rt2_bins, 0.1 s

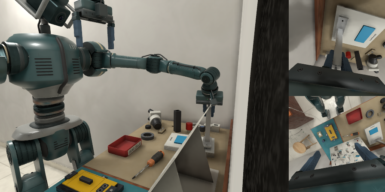R 351 14 482, 0 0 -100, 0 100 0, 110. L 572 473 176, -12 41 -90, -96 -28 0, 22. Base. Camera 829 -347 418, -61 77 -18, 79 62 -2

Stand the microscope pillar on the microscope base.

0 128 128 128 128 128 128 0 128 128 125 128 128 128 255 128 128 128
